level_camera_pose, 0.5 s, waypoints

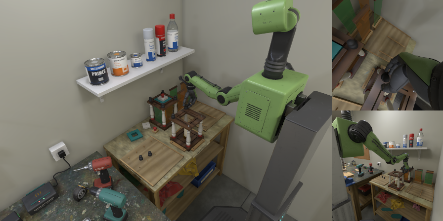R 103 828 1207, -44 82 -38, 62 58 53, 37, tips 15 21 124, 23 73 125, 7 73 125, -10 40 66. Base. Camera 1067, -3 58 81, 100 5 0
R526707552456582462562558553037t500500500i500500500m500500500r500500500 B500500500

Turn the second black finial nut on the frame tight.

R525707552517582445477558578038t500499500r500500499
